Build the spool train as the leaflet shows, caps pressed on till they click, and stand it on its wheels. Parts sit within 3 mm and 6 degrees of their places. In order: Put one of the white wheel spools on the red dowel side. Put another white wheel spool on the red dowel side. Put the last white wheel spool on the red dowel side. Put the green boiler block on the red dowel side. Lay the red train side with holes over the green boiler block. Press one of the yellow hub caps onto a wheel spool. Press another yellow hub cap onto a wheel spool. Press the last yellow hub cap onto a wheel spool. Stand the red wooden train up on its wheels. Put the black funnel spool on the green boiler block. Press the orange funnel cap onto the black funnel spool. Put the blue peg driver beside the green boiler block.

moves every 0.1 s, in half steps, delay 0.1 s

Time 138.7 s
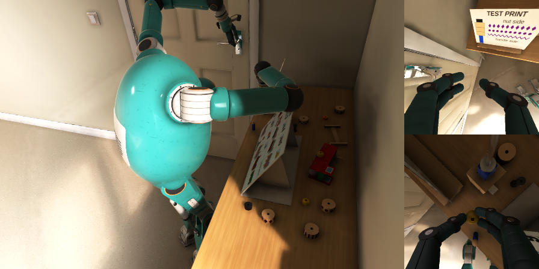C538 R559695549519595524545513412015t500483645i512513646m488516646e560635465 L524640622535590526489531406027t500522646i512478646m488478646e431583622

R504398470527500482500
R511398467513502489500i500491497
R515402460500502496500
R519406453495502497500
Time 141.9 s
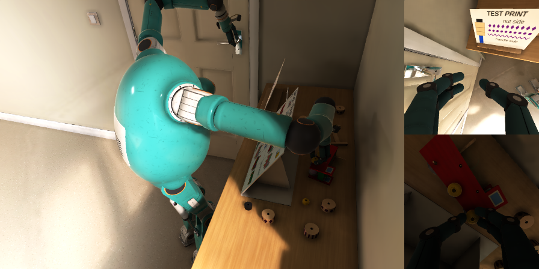C538 R591702460501600498537497407015t500483645i512513646m488517647e553623400 L524640622535590526489532406027t500522646i512478646m488478646e431583622

hold
R500500500
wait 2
R502502501
R503506502
R502508504
R501510503
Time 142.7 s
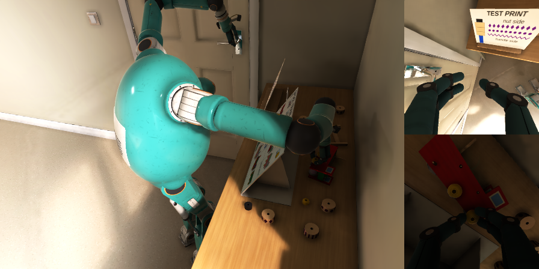C538 R591703460501600497537497407015t500483645i512513646m488517647e553624400 L524640622535590526489532406027t500522646i512478646m488478646e431583622

R502510501
R500510500
R500510500
R500510500
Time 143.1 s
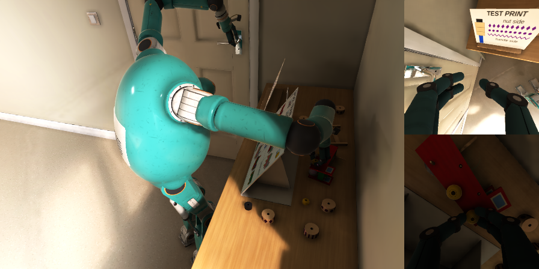C538 R591705460501600497537497407015t500483645i512513646m488517647e553625401 L524640622535590526489532406027t500522646i512478646m488478646e431583622

R500508500
R500500500t500512495m500489496
Ri500493498
hold
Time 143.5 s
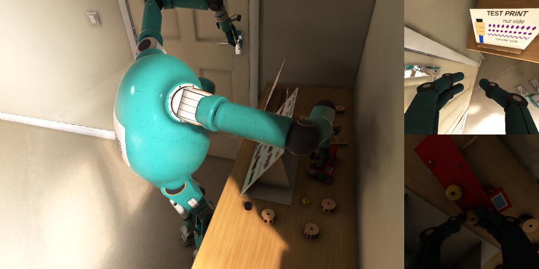C538 R591705460501600497537497407015t500483645i512513646m488517647e553625401 L524640622535590526489531406027t500522646i512478646m488478646e431583622

Ri500493497
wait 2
R500502500t500515493i500490496m500486494
R500506500t500521490i500485494m500481492
R500510500
R500514500t500523488i500483493m500479491
R500520500t500525487i500483492m500477490
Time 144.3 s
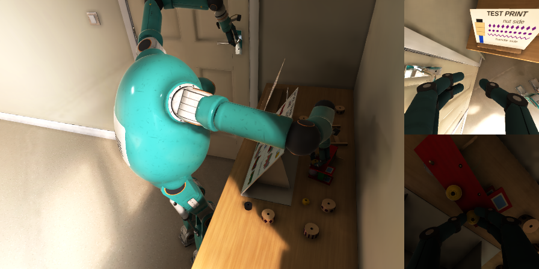C538 R591706460501600498537497407013t500484645i512512646m488516646e553626401 L524640622535590526489532406027t500522646i512478646m488478646e431583622

R498524499
R498528499i500481491m500478491
R503502499500500500500
R501498498
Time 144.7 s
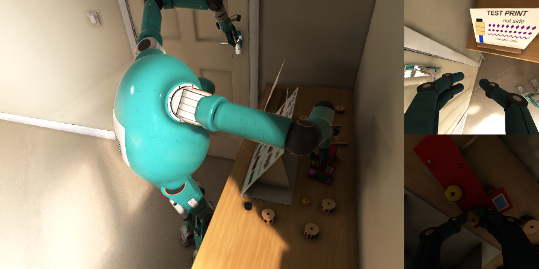C538 R591706461502600498537497407013t500485644i512513645m488517646e553626401 L524640622535590526489531406027t500522646i512478646m488478646e431583622

hold
R500502500
hold
hold
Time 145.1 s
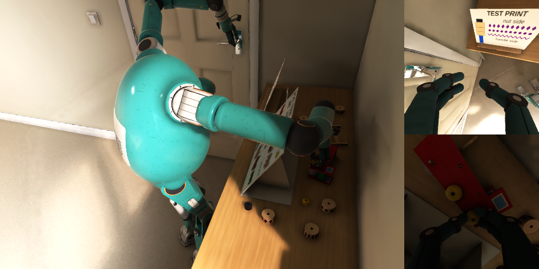C538 R591706461502600497537497407012t500485644i512512645m488517646e553626401 L524640622535590526489532406027t500522646i512478646m488478646e431583622

Rt500521490i500484493m500481493
R500502500501500503500t500509497i500493498m500492498
Rt500499500i500501500m500501500
Rt500498500i500502500m500502500
R500504500500500500500t500498500i500503500m500503500
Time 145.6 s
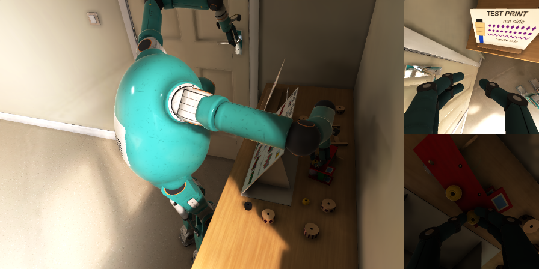C538 R591706461501600498537497407015t500484645i512513646m488518646e553626401 L524640622535590526489532406027t500522646i512478646m488478646e431583622

Rt500497500i500503500m500503500
R498502499i500503500m500503500
Ri500503500
Rt500500499m500500499
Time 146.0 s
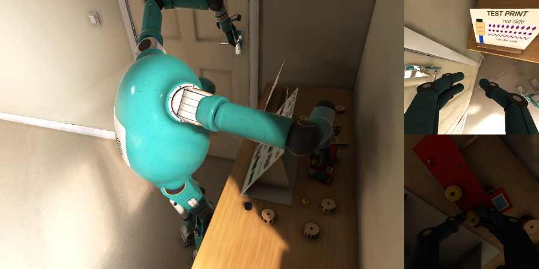C538 R591706461501600498537497407021t500480645i512516646m488521646e553626401 L524640622535590526489531406027t500522646i512478646m488478646e431583622

Ri500501500m500499500
Rt500499500i500503500 L500502500
Rt500498501i500503501m500500501
hold
Rt500498501i500502501m500501500
hold
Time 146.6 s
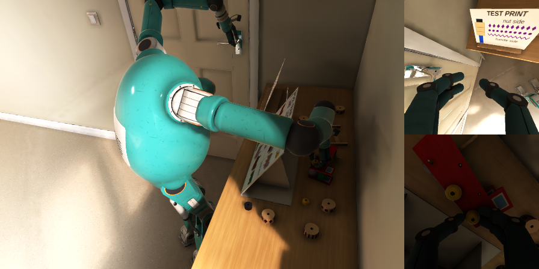C538 R591706460501600498537497407025t500479645i512521646m488521647e553626401 L524640622535590526489532406027t500522646i512478646m488478646e431583622

hold
R496482491501502498500t500497500i500504500m500502500
R488468477500502496500t500496500i500506500m500503500
R474482447503506483500i500504500
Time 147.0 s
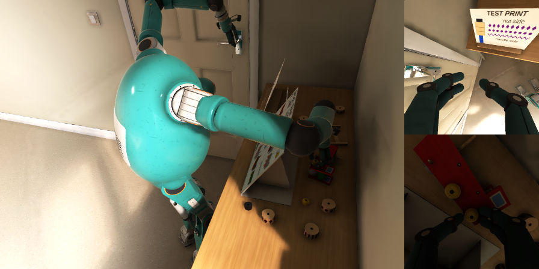C538 R591703459502600498536497407029t500476645i512523647m488523647e553625400 L525640622535590526489531406027t500522646i512478646m488478646e431583622

R457512420506510475500i500501500
R449530406503514483500
R452536410500514496500
R461538418499512513500
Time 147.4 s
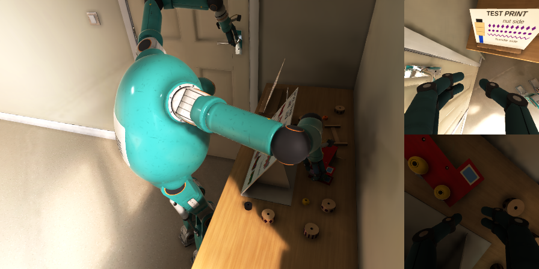C538 R582706442515599499528495404034t500474645i512525647m488525647e542617386 L524640622535590526489532406027t500522646i512478646m488478646e431583622

R467538424497512524500
R473530440498510522500
R479522457501506514500
R488514474
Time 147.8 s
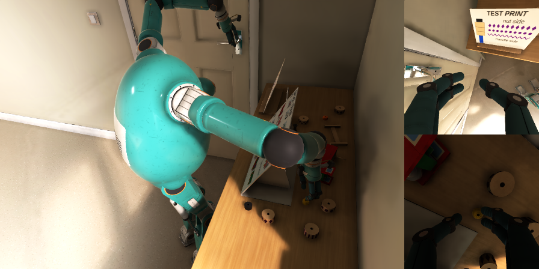C538 R575713427501600498521497402034t500474645i512525647m488525647e536614380 L524640622535590526489531406027t500522646i512478646m488478646e431583622

R494508487
hold
hold
R500500500
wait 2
